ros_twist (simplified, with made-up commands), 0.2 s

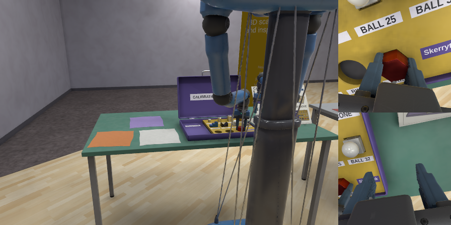R 451 -240 136, 0 0 -100, 0 -100 0, 64. L 387 -83 45, 0 0 -100, -49 -87 0, 36. Base. Camera -1000 565 594, 95 -12 -29, -13 -99 -1

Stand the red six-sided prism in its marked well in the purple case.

right_twist: {linear: {x: 0.000, y: 0.000, z: 0.000}, angular: {x: 0.00, y: 0.00, z: 0.00}}
right_gripper: {position: 0.064}
left_twist: {linear: {x: -0.003, y: 0.004, z: 0.000}, angular: {x: 0.00, y: 0.00, z: 0.00}}
left_gripper: {position: 0.046}
cmd_vel: {linear: {x: 0.000, y: 0.000}, angular: {z: 0.00}}
